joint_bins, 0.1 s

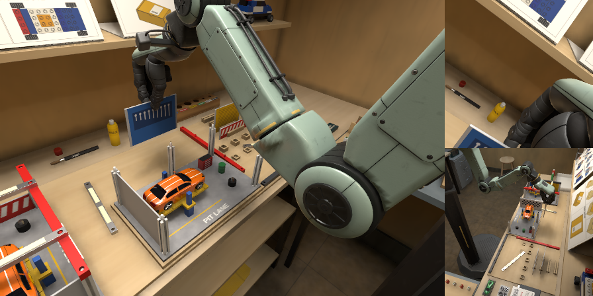R joints 48 9 117 1 -84 0, 459 -390 1037, 7 -5 -100, 66 -74 9, 0, tips 19 46 148, 31 62 150, 8 64 149, -13 51 67. Torso joints 763. Base. Camera 326 148 1292, -6 -82 -57, -100 2 8

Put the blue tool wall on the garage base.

120 124 136 123 123 134 0 128 128 128 128 128 128 128 128 128 128 128 128 128 128 128 128
